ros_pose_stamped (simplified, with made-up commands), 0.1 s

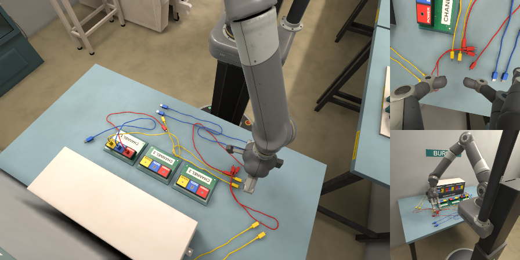R 494 225 120, 8 6 -100, -99 -7 -8, 33, tips 0 -29 158, 30 125 157, 0 28 160, -30 124 157. Base. Camera 778 136 839, -44 -20 -87, -43 90 1
pose: {position: {x: 0.4936, y: 0.2248, z: 0.1199}, orientation: {x: -0.732, y: 0.679, z: -0.010, w: 0.047}}
gripper: {position: 0.0332}
thumb: {thumb_x: 0.0000, thumb_y: -0.0289, thumb_z: 0.1582}
index: {index_x: 0.0303, index_y: 0.1246, index_z: 0.1568}
middle: {middle_x: 0.0000, middle_y: 0.0275, middle_z: 0.1604}
ring: {ring_x: -0.0303, ring_y: 0.1244, ring_z: 0.1571}
base: {forward: 0.0000, left: 0.0000, turn_left: 0.000}

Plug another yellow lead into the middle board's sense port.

pose: {position: {x: 0.4900, y: 0.2191, z: 0.1161}, orientation: {x: -0.798, y: 0.595, z: -0.056, w: 0.080}}
gripper: {position: 0.0435}
thumb: {thumb_x: 0.0000, thumb_y: -0.0348, thumb_z: 0.1588}
index: {index_x: 0.0303, index_y: 0.1247, index_z: 0.1567}
middle: {middle_x: 0.0000, middle_y: 0.0320, middle_z: 0.1603}
ring: {ring_x: -0.0303, ring_y: 0.1243, ring_z: 0.1568}
